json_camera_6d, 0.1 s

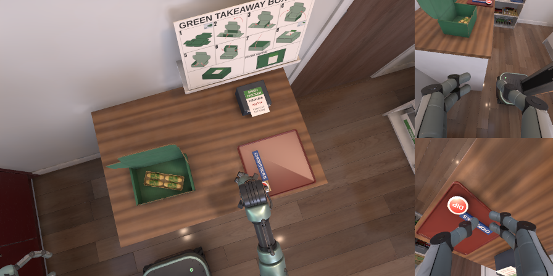R 160 162 1039, 11 -1 99, -91 -41 10, 18, tips 0 -18 146, 12 17 146, -12 17 147. L -537 432 926, 69 -9 72, 35 91 -22, 46, tips 0 32 146, 12 -31 147, -12 -31 147. Base. Camera 1147, 0 -21 -98
{"right": {"position": [0.160, 0.162, 1.039], "rotation": [-0.411, 0.910, 0.051, -0.905, -0.414, 0.098], "gripper": 0.018, "thumb": [0.000, -0.018, 0.146], "index": [0.012, 0.017, 0.146], "middle": [-0.012, 0.017, 0.147]}, "left": {"position": [-0.537, 0.432, 0.926], "rotation": [0.635, -0.409, -0.656, 0.355, 0.908, -0.223], "gripper": 0.046, "thumb": [0.000, 0.032, 0.146], "index": [0.012, -0.031, 0.147], "middle": [-0.012, -0.031, 0.147]}, "base": [0.000, 0.000, 0.000]}

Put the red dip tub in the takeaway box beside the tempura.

{"right": {"position": [0.171, 0.170, 1.042], "rotation": [-0.489, 0.870, 0.067, -0.860, -0.493, 0.131], "gripper": 0.058, "thumb": [0.000, -0.040, 0.146], "index": [0.012, 0.039, 0.146], "middle": [-0.012, 0.038, 0.147]}, "left": {"position": [-0.537, 0.432, 0.926], "rotation": [0.634, -0.408, -0.657, 0.355, 0.908, -0.222], "gripper": 0.045, "thumb": [0.000, 0.031, 0.145], "index": [0.012, -0.031, 0.147], "middle": [-0.012, -0.031, 0.147]}, "base": [0.000, 0.000, 0.000]}
